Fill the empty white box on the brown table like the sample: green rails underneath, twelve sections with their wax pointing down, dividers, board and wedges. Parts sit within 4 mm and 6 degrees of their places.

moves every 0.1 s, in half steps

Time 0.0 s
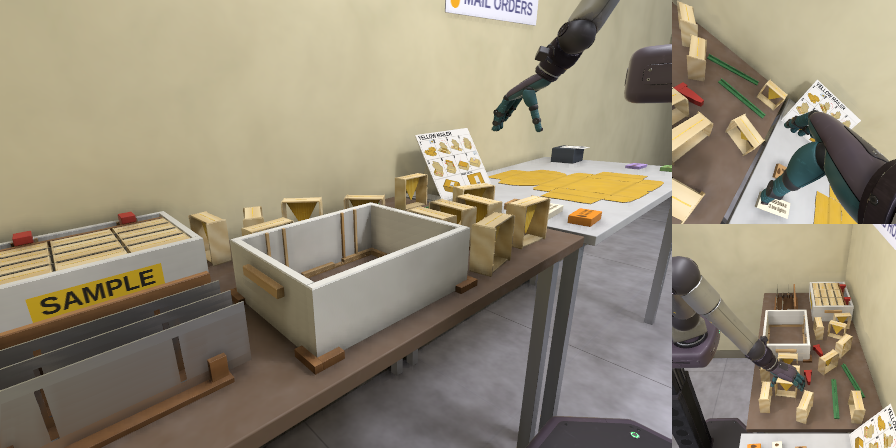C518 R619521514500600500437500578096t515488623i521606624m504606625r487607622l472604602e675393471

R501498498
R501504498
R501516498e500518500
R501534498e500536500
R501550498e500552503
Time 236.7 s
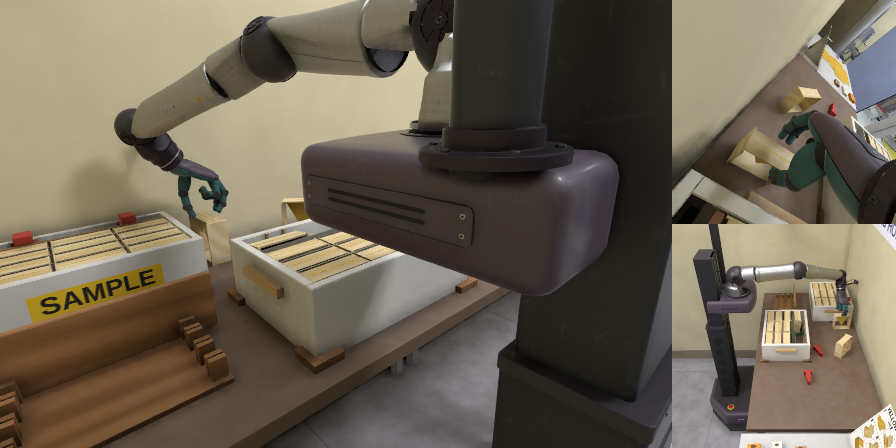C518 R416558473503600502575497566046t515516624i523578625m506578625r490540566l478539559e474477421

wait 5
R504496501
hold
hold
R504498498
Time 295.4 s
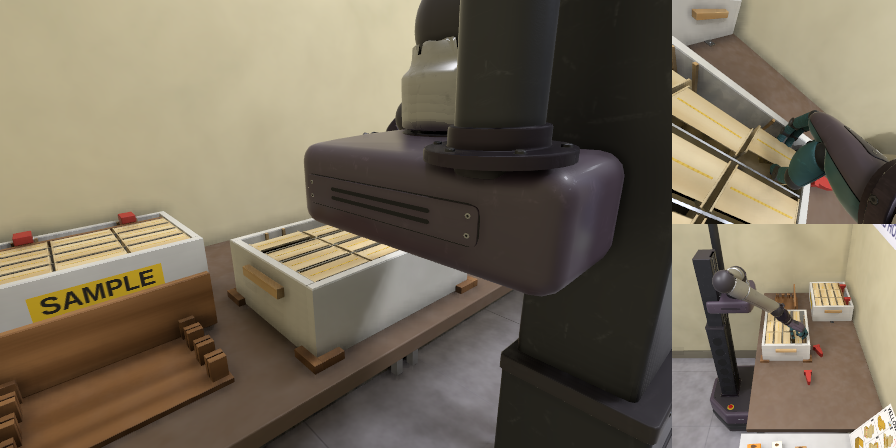C518 R514558453498600503437497578034t515522624i524571625m507571625r490540558l479540553e596448410

R499496502497502497500
R500496500495502496500r499501499l500501499
R503496497492502493500
R504496495492500493500
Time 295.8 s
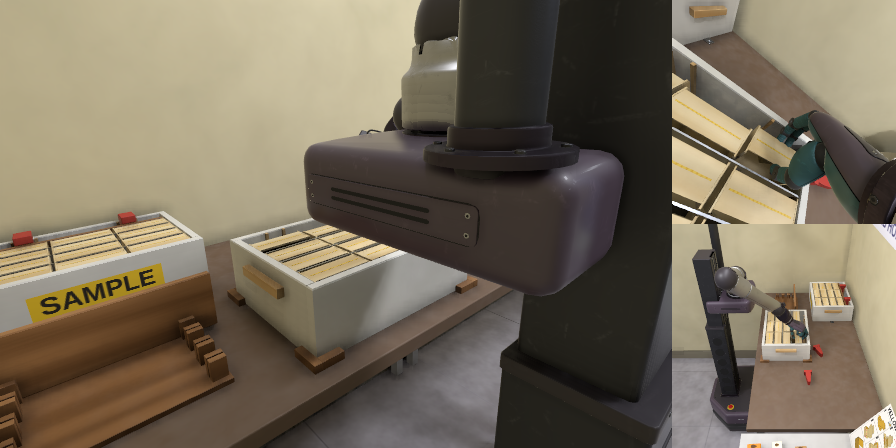C518 R514558453500600500438500579034t515522624i524571625m507571625r490541557l478541552e593445412

R502496494491500492500r500501499l500501499
R502498494492500493500
R502498494494500495500
hold
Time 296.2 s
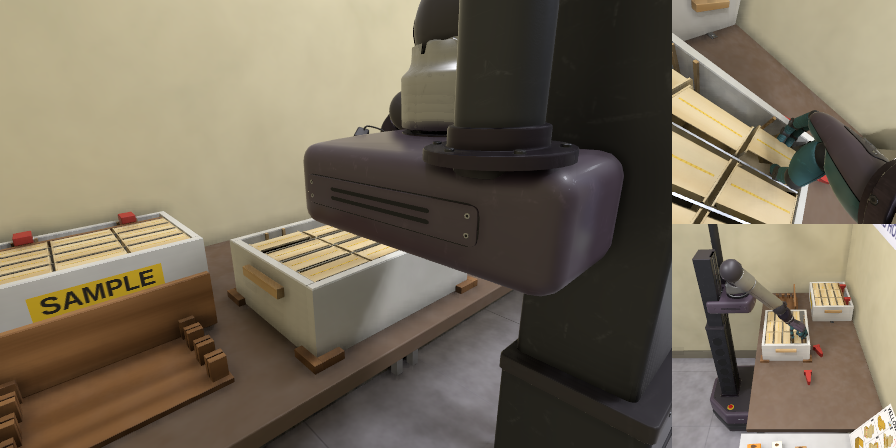C518 R514558452504600495438506578034t515522624i524571625m507571625r490542556l478542551e586438413

R503500497
R501502498
hold
hold
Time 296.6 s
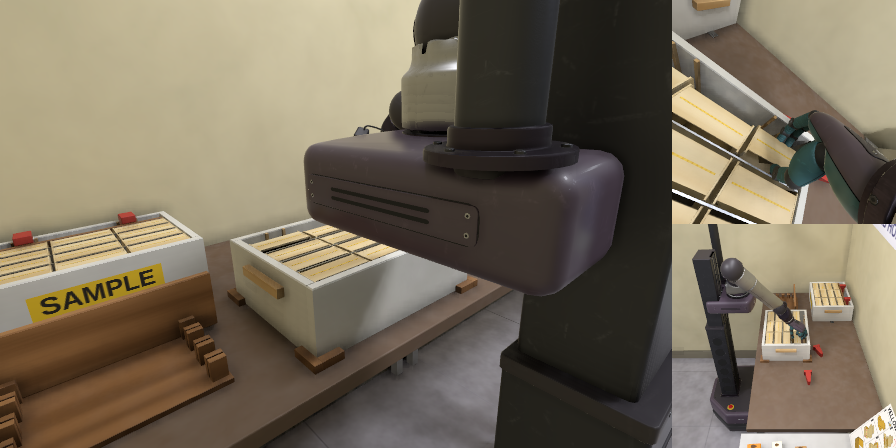C518 R515558452504600494438507578034t515522624i524571625m507571625r490542556l478542551e585438414

hold
R500498500t501509498i499495499m500495499r500501500
R499496502t500503500i500498500m500498500r500501500
R497494500t500499500i500501500m500501500r500499500
R497492500t500497500i500503500m500503500r500499500
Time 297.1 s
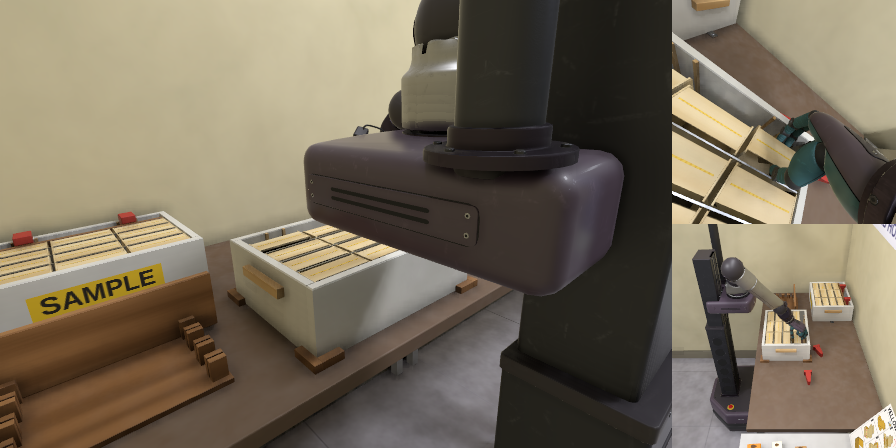C518 R514558453504600495438507578037t516520625i524572626m507572626r490542556l478542551e585437414

R498490499t500497500i500504500m500504500
R498488499
R500486497t500499500i500502500r500500501l500500501e492484493
R495482496l500499501e491482492
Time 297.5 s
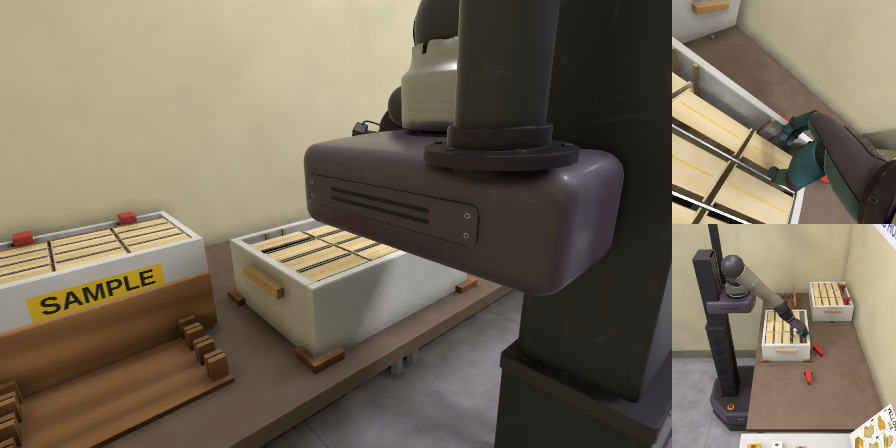C518 R514556453504600495438507578043t516517624i524575626m507575626r490542557l478542551e584435413

R482478484t500501500r500498503l500499501e491482492
R464474469r500499505l500499503e491490498
R436480445502500501500l501498506
R415488427505500504500r500500503
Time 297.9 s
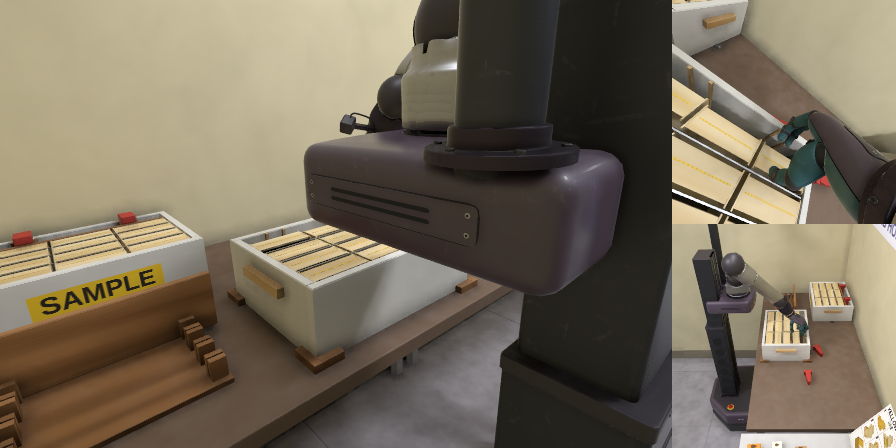C518 R507552447504600495438506578042t516518624i524576626m507575626r490541562l478540556e582433413

R402496415506500505500r500500502l500500503e494570556
R399498415506502505500r500500502l500500502e478578568
R412500427506502505500i499500500r500500502
R430500440r500500502
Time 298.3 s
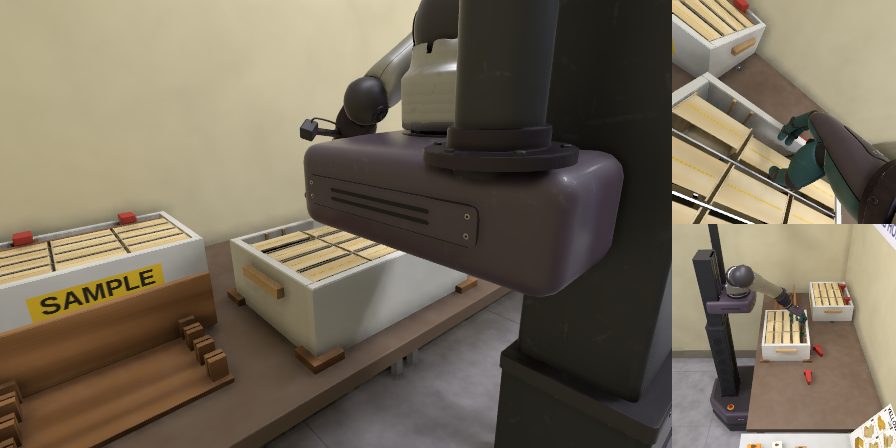C518 R490552434501600498439502579042t516518624i524576626m507575626r490541564l478539559e580445423

R442500450505500504500r500500502l501500501
R447500454e451540548
R448500456503500503500e445542545
R450500457503500503500e442538543
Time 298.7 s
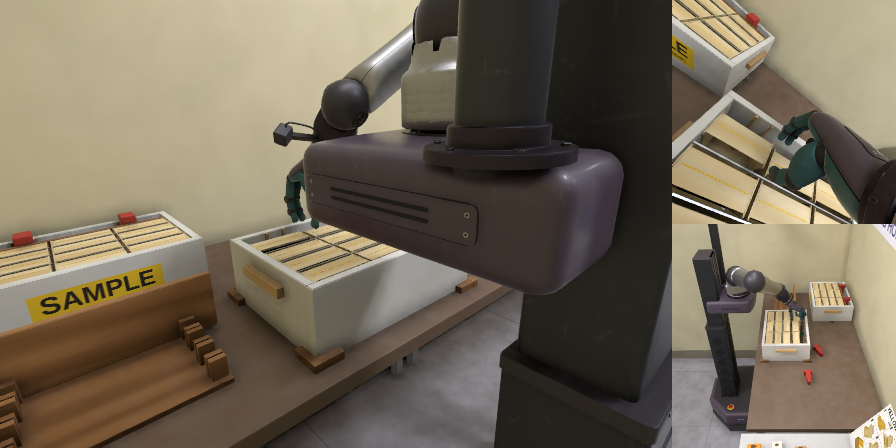C518 R481552426499600500439499579042t516518624i523576626m507575626r490541566l479539560e571452432

R450500457503500503500e435536539
R450500457503500503500e430536538
R455508461
R461516466
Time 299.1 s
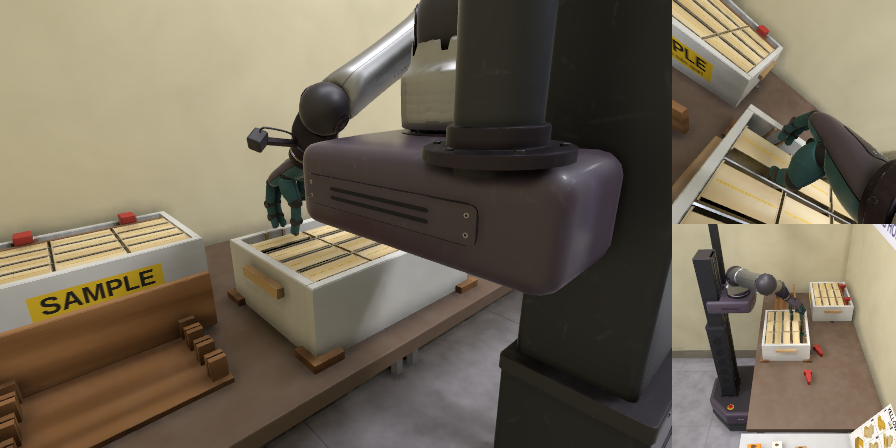C518 R472553420498600502439497579042t516518624i523576626m507575626r490541566l479539560e560458438

R474514478
R488508487502500501500
hold
hold
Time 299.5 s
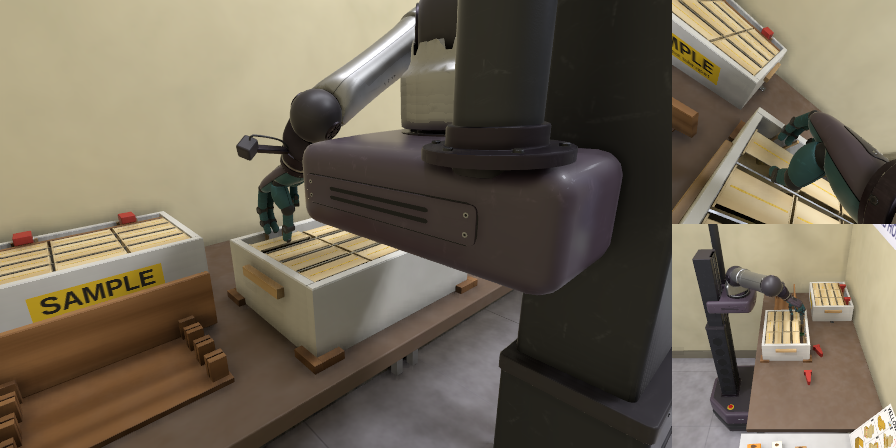C518 R470554417498600502439497579042t516518624i523576626m507575626r490541566l479539560e554462441

hold
hold
R500514500
R500526500501500498500
R500526500e491526508
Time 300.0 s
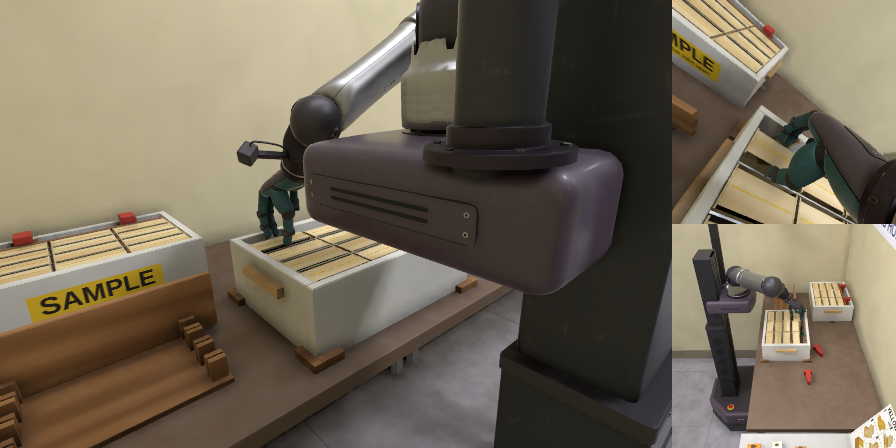C518 R470557418498600503439497579042t516518624i523576626m507575626r490541566l479539560e553464441

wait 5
R501498498
hold
hold
hold
Rt499505500i500494500m500494500
